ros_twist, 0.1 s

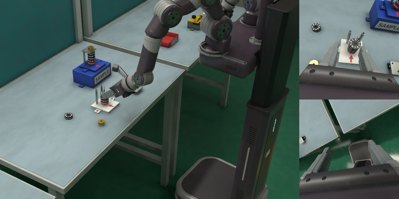R 267 -187 1059, 36 24 -90, -12 -95 -30, 94. L 387 486 946, 79 7 -61, 9 -100 0, 52. Base. Camera -663 1607 1925, 50 -67 -55, -80 -61 2

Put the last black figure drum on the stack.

right_twist: {linear: {x: 0.000, y: 0.000, z: 0.000}, angular: {x: 0.00, y: 0.00, z: 0.00}}
right_gripper: {position: 0.094}
left_twist: {linear: {x: 0.089, y: 0.168, z: 0.021}, angular: {x: -0.02, y: 0.00, z: -0.07}}
left_gripper: {position: 0.052}
cmd_vel: {linear: {x: 0.000, y: 0.000}, angular: {z: 0.00}}
